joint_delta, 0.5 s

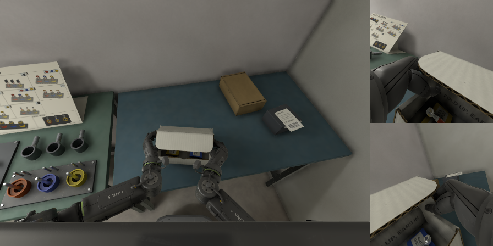R joints -13 14 -41 104 -79 -64 154, 426 -111 113, 88 24 -41, 35 -91 23, 0, tips 13 33 105, 18 47 107, 3 44 104, -10 42 102, -23 41 92. L joints 7 32 -64 105 -61 -67 161, 453 99 112, 78 -46 -42, -58 -78 -23, 28, tips 13 -19 105, 18 -61 106, 3 -59 105, -10 -59 102, -23 -61 92. Torso joints 846. Base. Head 0 56. Camera 122 1 704, 56 0 -83, 0 -100 0

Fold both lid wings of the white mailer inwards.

R501501500499507504494500t497512496i499488495m500499499r500500500l500500500 L414579575639542514403539t500521500i500481499m500479500r500480500l500482498 T499 B500500500
